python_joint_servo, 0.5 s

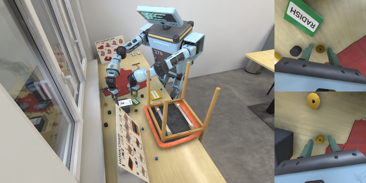R joints 96 12 -115 45 101 -62 35, 605 -170 22, 0 -1 -100, -2 -100 1, 50. L joints 97 -7 -118 69 89 -61 94, 437 -73 17, 0 0 -100, 25 -97 0, 50. Torso joints 471. Base. Camera 1149 792 945, -52 -59 -62, -72 69 -6
right.servo_j([1.670, 0.210, -2.007, 0.793, 1.760, -1.090, 0.602])
right.gripper.move(0.050)
left.servo_j([1.691, -0.125, -2.068, 1.204, 1.554, -1.066, 1.635])
left.gripper.move(0.050)
torso.move(0.471)
base.move(0.000, 0.000, 0.000)

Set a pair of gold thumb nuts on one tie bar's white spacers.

right.servo_j([1.658, 0.203, -2.004, 0.778, 1.756, -1.084, 0.596])
right.gripper.move(0.010)
left.servo_j([1.689, -0.127, -2.068, 1.199, 1.553, -1.064, 1.633])
left.gripper.move(0.010)
